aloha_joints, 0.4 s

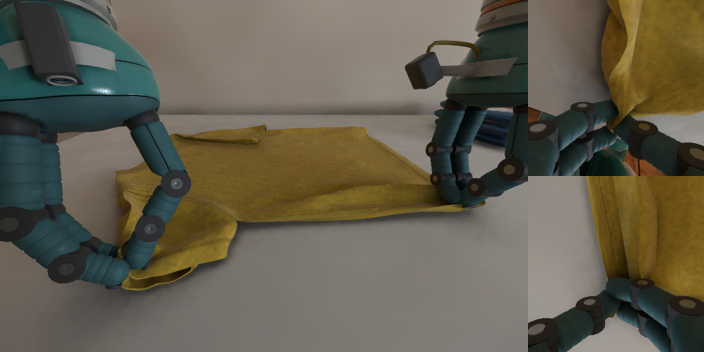R joints 95 77 -73 127 95 -84 72, 377 -213 824, -14 -1 -99, 99 -1 -14, 0, tips 0 -5 144, 12 1 144, -12 7 147. L joints 111 66 -92 130 -68 62 18, 289 93 831, -39 -21 -90, 49 -87 -1, 0, tips 0 6 143, 12 -6 145, -12 -7 145. Torso joints 393. Base. Head 0 29. Camera 188 0 946, 88 0 -48, 0 -100 0
[1.941, 1.157, -1.611, 2.277, -1.185, 1.084, 0.310, 0.00, 0.000, 0.006, 0.143, 0.012, -0.006, 0.145, -0.012, -0.007, 0.145, 1.664, 1.347, -1.282, 2.214, 1.659, -1.460, 1.254, 0.00, 0.000, -0.005, 0.144, 0.012, 0.001, 0.144, -0.012, 0.007, 0.147, 0.393, 0.000, 0.000, 0.000, 0.000, 0.498]

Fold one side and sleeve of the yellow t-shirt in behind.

[1.942, 1.128, -1.603, 2.233, -1.173, 1.094, 0.299, 0.00, 0.000, 0.000, 0.141, 0.012, 0.000, 0.143, -0.012, -0.001, 0.143, 1.660, 1.354, -1.279, 2.178, 1.663, -1.465, 1.211, 0.00, 0.000, 0.003, 0.140, 0.012, -0.001, 0.144, -0.012, -0.001, 0.143, 0.393, -0.011, 0.009, -0.001, 0.000, 0.498]
